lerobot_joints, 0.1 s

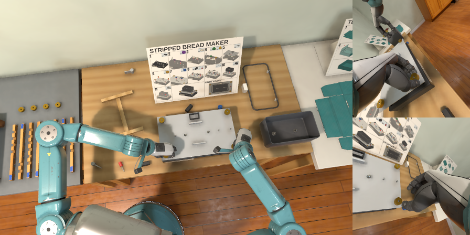R joints 102 61 -75 113 62 -87 62, 560 -305 164, 0 0 -100, 97 -22 0, 34, tips 15 22 124, 24 72 126, 6 71 125. L joints 112 27 -97 116 78 -50 31, 445 -25 105, 0 -1 -100, -43 90 -1, 16, tips 18 -31 124, 25 -63 126, 5 -61 125. Torso joints 209. Base. Camera 268 -124 1195, 31 8 -95, 26 -97 0
{"right_j1.pos": 101.9, "right_j2.pos": 61.2, "right_j3.pos": -74.9, "right_j4.pos": 112.6, "right_j5.pos": 62.5, "right_j6.pos": -86.8, "right_j7.pos": 61.8, "right_grip.pos": 36, "right_thumb_x.pos": 15.2, "right_thumb_y.pos": 22.0, "right_thumb_z.pos": 124.1, "right_index_x.pos": 23.7, "right_index_y.pos": 71.8, "right_index_z.pos": 125.6, "right_middle_x.pos": 6.2, "right_middle_y.pos": 71.2, "right_middle_z.pos": 125.1, "left_j1.pos": 111.8, "left_j2.pos": 27.1, "left_j3.pos": -97.5, "left_j4.pos": 115.9, "left_j5.pos": 78.3, "left_j6.pos": -49.8, "left_j7.pos": 30.6, "left_grip.pos": 16, "left_thumb_x.pos": 17.7, "left_thumb_y.pos": -31.3, "left_thumb_z.pos": 124.0, "left_index_x.pos": 25.3, "left_index_y.pos": -63.2, "left_index_z.pos": 126.2, "left_middle_x.pos": 5.2, "left_middle_y.pos": -60.9, "left_middle_z.pos": 124.8, "t1.pos": 209.2, "forward.pos": 0.0, "left.pos": 0.0, "turn_left.pos": 0.0}

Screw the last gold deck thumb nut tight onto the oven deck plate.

{"right_j1.pos": 102.0, "right_j2.pos": 61.2, "right_j3.pos": -74.9, "right_j4.pos": 112.6, "right_j5.pos": 62.5, "right_j6.pos": -86.8, "right_j7.pos": 61.8, "right_grip.pos": 36, "right_thumb_x.pos": 14.7, "right_thumb_y.pos": 21.5, "right_thumb_z.pos": 124.3, "right_index_x.pos": 23.9, "right_index_y.pos": 72.0, "right_index_z.pos": 126.0, "right_middle_x.pos": 6.3, "right_middle_y.pos": 71.0, "right_middle_z.pos": 125.0, "left_j1.pos": 112.3, "left_j2.pos": 26.3, "left_j3.pos": -97.6, "left_j4.pos": 117.2, "left_j5.pos": 74.8, "left_j6.pos": -51.8, "left_j7.pos": 37.9, "left_grip.pos": 19, "left_thumb_x.pos": 17.7, "left_thumb_y.pos": -30.9, "left_thumb_z.pos": 123.9, "left_index_x.pos": 25.3, "left_index_y.pos": -65.2, "left_index_z.pos": 126.2, "left_middle_x.pos": 5.2, "left_middle_y.pos": -62.9, "left_middle_z.pos": 124.8, "t1.pos": 209.2, "forward.pos": -0.1, "left.pos": 0.1, "turn_left.pos": 0.0}
